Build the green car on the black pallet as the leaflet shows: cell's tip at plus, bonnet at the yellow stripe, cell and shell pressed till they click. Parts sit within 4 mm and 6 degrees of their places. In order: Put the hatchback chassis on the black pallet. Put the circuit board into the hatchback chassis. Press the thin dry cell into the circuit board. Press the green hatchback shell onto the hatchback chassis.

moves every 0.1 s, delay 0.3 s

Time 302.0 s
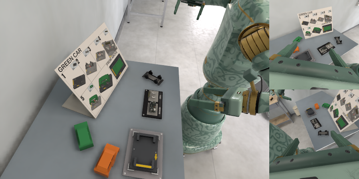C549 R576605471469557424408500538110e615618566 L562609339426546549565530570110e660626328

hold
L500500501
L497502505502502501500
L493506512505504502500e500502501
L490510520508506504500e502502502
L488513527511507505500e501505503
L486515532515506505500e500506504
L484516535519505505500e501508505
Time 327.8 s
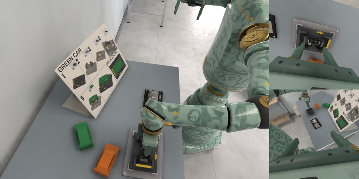C549 R576605471469557424408500538110e615618566 L526665320501600499488499401062e596595316

hold
hold
L500499500
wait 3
L501500502500501499500
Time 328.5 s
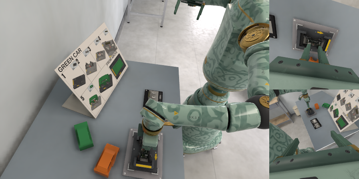C549 R576605471469557424408500538110e615618566 L527665320501600499488499401026e596595316

L502503512501504498500
L503506530502509495500
L504508548503516492500e483509510
L505505561502523491500e475509515
L506498565500528491500e471508519
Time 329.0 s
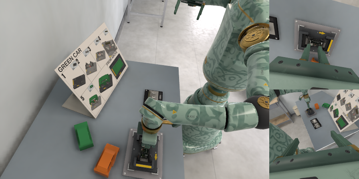C549 R576605471469557424408500538110e615618566 L527666324504600500484501401026e595596316

L507493562498530492500e469505522
L505488552496528494500e471499522
L504487539495524496500e475496520
L502489525495517498500e482494515
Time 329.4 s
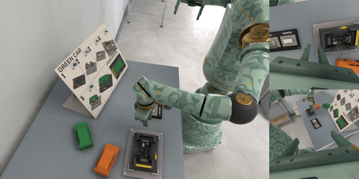C549 R576605471469557424408500538110e615618566 L528667350517599499450507414026e585600322

L501494512497509499500
L501498504
hold
hold
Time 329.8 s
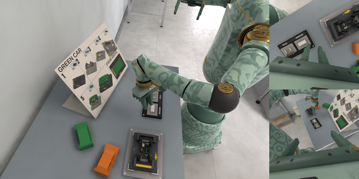C549 R576605471469557424408500538110e615618566 L528662366520597486426505433026e574598330

hold
L500500500500501500500
L501502505499503499500
L503506514498506497500
L505511525496510496500
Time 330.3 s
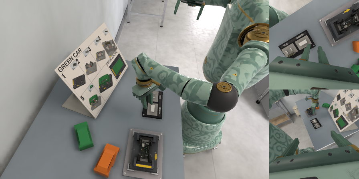C549 R576605471469557424408500538110e615618566 L529662366520597486425506434026e574598330

L508515534493515495500e476503530
L510516539490519495500e472501539
L511515541488523496500e471501546
L512514541486525496500e472500553
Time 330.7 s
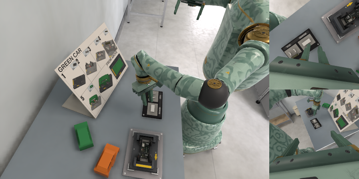C549 R576605471469557424408500538110e615618566 L530666374523595479418507443026e569600335

L511510538484525498500e476498556
L508506533484525500500e481494556
L506503528485524502500e486491555
L503499522486521503500
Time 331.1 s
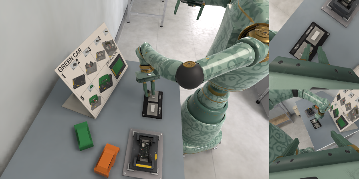C549 R576605471469557424408500538110e615618566 L534673392518587454404506473026e556600354

L501497517488517504500
L500498512491512503500e498495530
L499498507494507502500
hold
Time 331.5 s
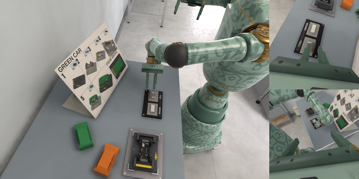C549 R576605471469557424408500538110e615618566 L535674404497574432400502506026e548598377

hold
hold
hold
hold
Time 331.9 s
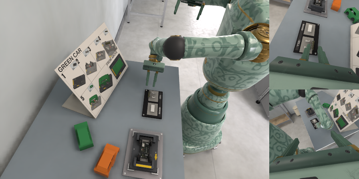C549 R576605471469557424408500538110e615618566 L535674406489568428401500515026e548596386

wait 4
L500505496
L500510492
L500512490
L500512490
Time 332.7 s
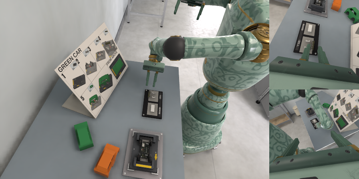C549 R576605471469557424408500538110e615618566 L535674406489568428401500515026e548596386

L500511491501499500500
L499510491
L499509492500500500500
L499507494
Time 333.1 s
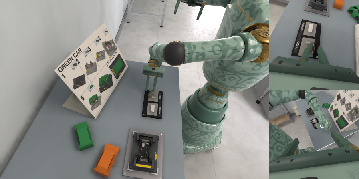C549 R576605471469557424408500538110e615618566 L535679402489568428401500515026e548600383

L500503496
hold
hold
L501500500500500500474
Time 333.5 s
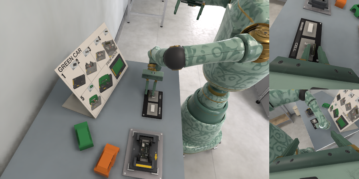C549 R576605471469557424408500538110e615618566 L534683399490568428401500514026e549603381

hold
hold
hold
hold
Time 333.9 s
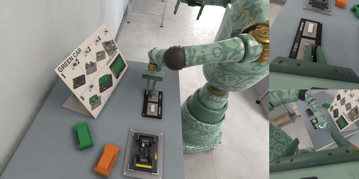C549 R576605471469557424408500538110e615618566 L534683398490568428401500514017e549603380

hold
L500485497
L499472492
L496470477
L495474462
L494479454e509486454
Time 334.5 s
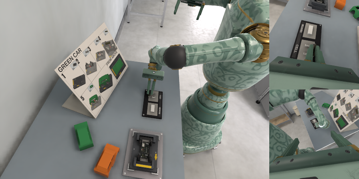C549 R576605471469557424408500538110e615618566 L534679398489569428401500515009e549601379

L493484452499499500500e513492453
L493487451e517494453
L493489451e520497455
L493491451
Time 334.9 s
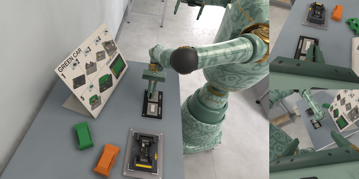C549 R576605471469557424408500538110e615618566 L533669381490569428401500515009e551592364

L493494450500499500500
L493496450
L493498450
L493500451
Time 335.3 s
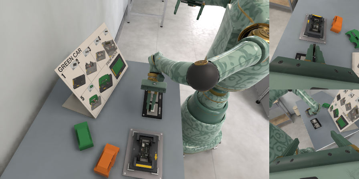C549 R576605471469557424408500538110e615618566 L531664359490569428401500514009e561591344

L493503451
L493507452
L493511455
L495514466500500501500
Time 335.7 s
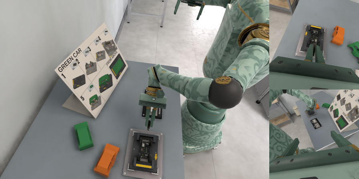C549 R576605471469557424408500538110e615618566 L528664337491569428401500513009e574593330

L497514478
L498508490
L500503498500500500500
hold
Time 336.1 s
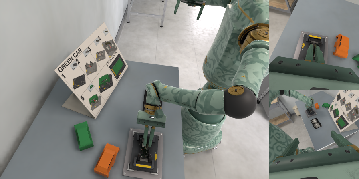C549 R576605471469557424408500538110e615618566 L527669319491568428401500513009e582595323

hold
hold
hold
L500499500
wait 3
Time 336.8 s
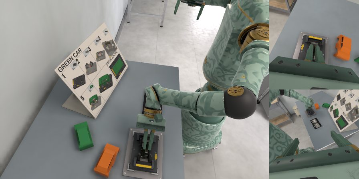C549 R576605471469557424408500538110e615618566 L526671318491568427401500513009e582595323

L502502500500499500500
L503505501
L502508501
L501509500
L501509500
L501507500
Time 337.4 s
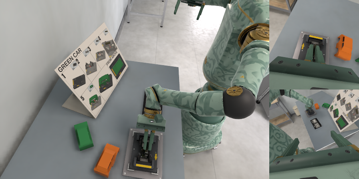C549 R576605471469557424408500538110e615618566 L527672318491568427401500512009e582596323

hold
hold
hold
L500500500
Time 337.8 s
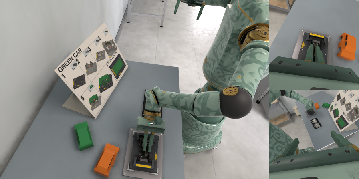C549 R576605471469557424408500538110e615618566 L527676318491568427401500512009e581597324

hold
L500500500500500500515
L501499500500500500513
hold
hold
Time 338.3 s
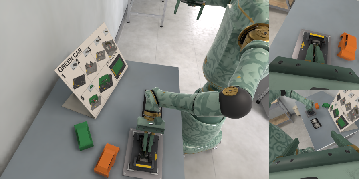C549 R576605471469557424408500538110e615618566 L527676318491568427401500512009e581597324

L500500500
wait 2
L500494500
L500489500500500500478
L501492500
hold
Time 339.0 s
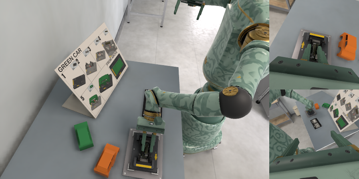C549 R576605471469557424408500538110e615618566 L527676318491568427401500512022e581597324

L500499500
L500500500
L500503501
L500507501
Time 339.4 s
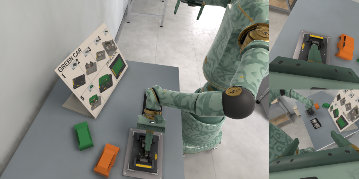C549 R576605471469557424408500538110e615618566 L527673318491568427401500512000e582596324

L500509501e495500504
L501509501
L500506500
hold
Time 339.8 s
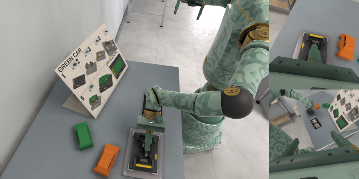C549 R576605471469557424408500538110e615618566 L527674318491568427401500512000e581597324

hold
L501506499
hold
hold
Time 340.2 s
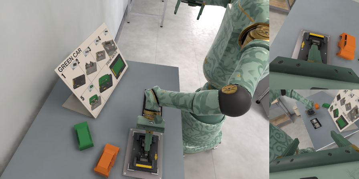C549 R576605471469557424408500538110e615618566 L527675318491567427401500512000e580596325

hold
L501497502
L501486505
L501474507
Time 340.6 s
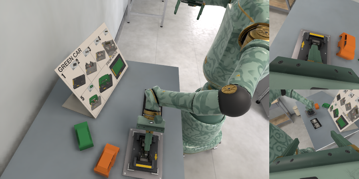C549 R576605471469557424408500538110e615618566 L527675319491567427401500512000e580596325

L503469510500500500540
L502472509500500500540
L501479506500500500540
L500488503500500500540
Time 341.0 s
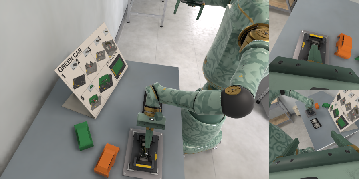C549 R576605471469557424408500538110e615618566 L527670320491568427401500512000e582595324

L501496501499500500528
hold
hold
hold
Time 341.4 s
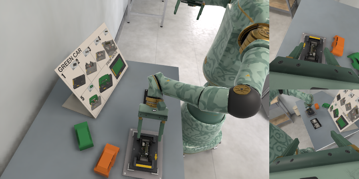C549 R576605471469557424408500538110e615618566 L528661324491569428401500512081e583593322

B499503496
B496509488
B493515479
B491520472
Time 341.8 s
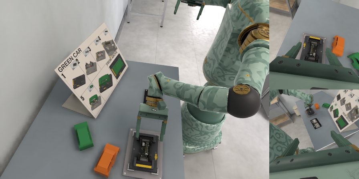C549 R576605471469557424408500538110e615618566 L528660324491568427401500512084e583593322

B488525465
B486530458
B485535452
L500500499 B484538448
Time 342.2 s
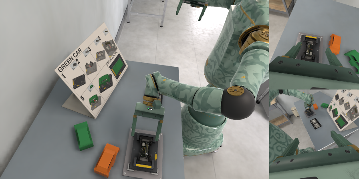C549 R579605469464557426410500543110e623618562 L522660325487568428402500518084e577593320

B483540445
B482542442
B482543442
B483542443
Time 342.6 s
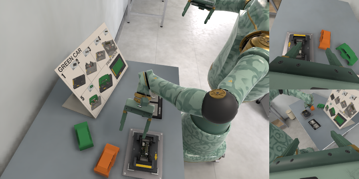C549 R585605464454557432417500556110e643618549 L509660329477568430405500532084e563593316

B483540445
B484537448
B485534453
B487530459
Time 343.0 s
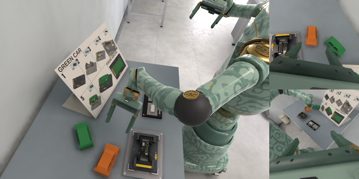C549 R592605455443557441428500569110e663618530 L493660336465568436412500548084e544593315

B489525465
B491520473
B493514481
B496508489
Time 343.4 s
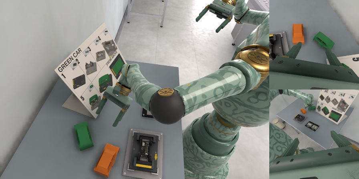C549 R597605449436557449438500578110e678618511 L483660343457568441419500559084e529593316

hold
hold
hold
hold
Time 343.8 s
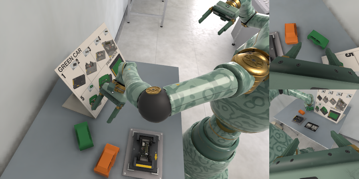C549 R598605444432557454444500583110e683618502 L477661348452568444424500565084e523593317

hold
hold
L501504499502501499500
L501510498504503497500
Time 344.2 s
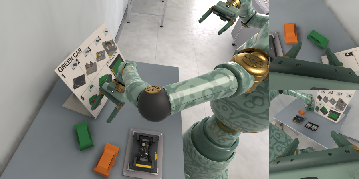C549 R598605445432557454444500583110e683618502 L477660348452568444424500565084e522593317

L499515496506506496500e507506485
L496517494509510495500e511507478
L492515493510513497500e515503472
L488507493510517500500e518497469
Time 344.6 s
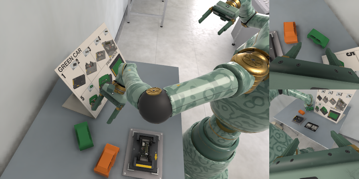C549 R598605445432557454444500583110e683618502 L477663348453570447425499566084e523593315

L484497494508522502500
L480488495505524505500
Re500499500 L480481497502525508500e517483477
L483477500499524508500e515480482
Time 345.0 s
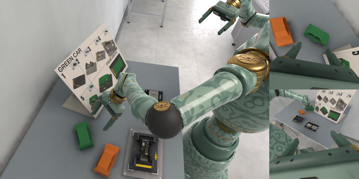C549 R598605445432557454444500583110e683618502 L474669345447578466439492579084e529594304

L486476502498522508500e512480487
L492481503498515506500e508486492
L496490502499508503500
hold
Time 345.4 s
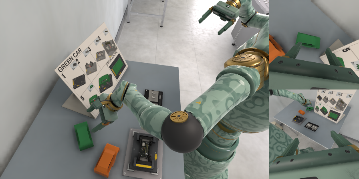C549 R598605445432557454444500583110e683618502 L465662343432573490471486595084e537588295

hold
hold
hold
L500500500500500501500
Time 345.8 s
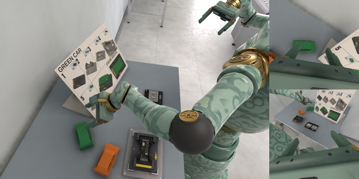C549 R598605445432557454444500583110e683618503 L463656344428569499486487598084e539584293

L497501500500502501500
L493502500500505501500
L489503501500507501500
L486504501500509502500e498498502
L484504501500512503500e497494504
